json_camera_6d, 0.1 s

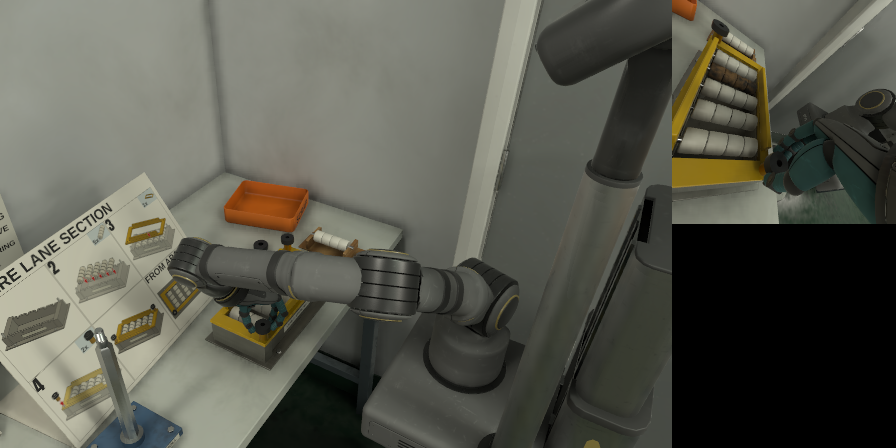R -133 184 992, -3 82 58, 92 -20 33, 25, tips 13 19 105, 21 56 106, 5 56 106. Base. Camera 1582, 3 -81 -58
{"arm": {"position": [-0.133, 0.184, 0.992], "rotation": [-0.390, -0.540, 0.746, 0.920, -0.203, 0.335], "gripper": 0.025, "thumb": [0.013, 0.019, 0.105], "index": [0.021, 0.056, 0.106], "middle": [0.005, 0.056, 0.106]}, "base": [0.000, 0.000, 0.000]}

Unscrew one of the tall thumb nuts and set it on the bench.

{"arm": {"position": [-0.134, 0.184, 0.992], "rotation": [-0.760, -0.392, 0.519, 0.650, -0.424, 0.631], "gripper": 0.008, "thumb": [0.013, 0.031, 0.102], "index": [0.020, 0.050, 0.104], "middle": [0.005, 0.052, 0.104]}, "base": [0.000, 0.000, 0.000]}
